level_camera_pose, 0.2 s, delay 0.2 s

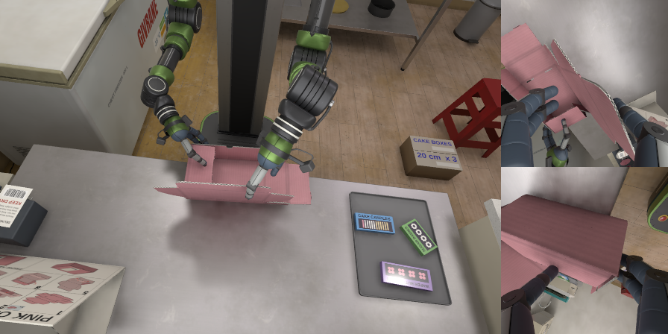R -88 775 510, 64 71 -29, -6 43 90, 78, tips 0 -47 145, 12 50 147, -12 46 147. L 71 588 320, -16 98 -12, -54 -19 -82, 76, tips 0 48 146, 12 -46 147, -12 -45 147. Base. Camera 1624, 7 85 52, 100 -8 0
R478694377564571471494543590078t500500500i500500500m500500500 L518647330484598488446481418076t500500500i500500500m500500500 B500500500

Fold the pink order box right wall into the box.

R478694378564571471494543590074t500502500i500498500 L519645348475595483440471425076t500499500i500499500
